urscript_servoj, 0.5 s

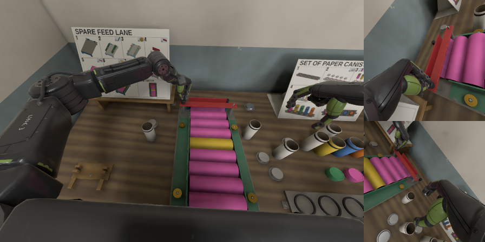R joints 125 97 -105 127 94 -71 8, 360 -351 293, 0 0 -100, 91 41 0, 70, tips 15 4 124, 24 89 125, 6 90 125, -10 40 66, -21 39 59. L joints 80 25 -86 81 78 -55 12, 560 19 149, -9 0 -100, -70 71 6, 0, tips 15 -43 124, 24 -50 126, 6 -51 125, -9 -40 60, -21 -40 55. Torso joints 474. Base. Head 3 55. Camera 93 2 612, 57 3 -82, 5 -100 0
servoj([2.1747, 1.7001, -1.8290, 2.2222, 1.6421, -1.2441, 0.1310]) # right
rq_move(68) # right
set_thumb([0.015, 0.004, 0.124]) # right
set_index([0.024, 0.089, 0.125]) # right
set_middle([0.006, 0.090, 0.125]) # right
set_ring([-0.010, 0.040, 0.066]) # right
set_little([-0.021, 0.039, 0.059]) # right
servoj([1.3921, 0.4368, -1.4990, 1.4073, 1.3575, -0.9517, 0.2125]) # left
rq_move(255) # left
set_thumb([0.015, -0.043, 0.124]) # left
set_index([0.024, -0.050, 0.126]) # left
set_middle([0.006, -0.051, 0.125]) # left
set_ring([-0.009, -0.040, 0.060]) # left
set_little([-0.021, -0.040, 0.055]) # left
set_torso([0.474])
set_base([0.000, 0.000, 0.0000])
set_head([0.0513, 0.9579])

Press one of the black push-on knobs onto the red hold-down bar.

servoj([2.1740, 1.6980, -1.8299, 2.2181, 1.6431, -1.2432, 0.1288]) # right
rq_move(67) # right
set_thumb([0.014, 0.004, 0.124]) # right
set_index([0.024, 0.090, 0.125]) # right
set_middle([0.006, 0.089, 0.125]) # right
set_little([-0.021, 0.039, 0.060]) # right
servoj([1.3887, 0.4317, -1.4952, 1.4008, 1.3579, -0.9609, 0.2095]) # left
set_thumb([0.017, -0.054, 0.120]) # left
set_index([0.022, -0.044, 0.123]) # left
set_middle([0.006, -0.047, 0.122]) # left
set_ring([-0.010, -0.041, 0.057]) # left
set_little([-0.021, -0.042, 0.051]) # left
set_base([0.000, 0.000, -0.0004])
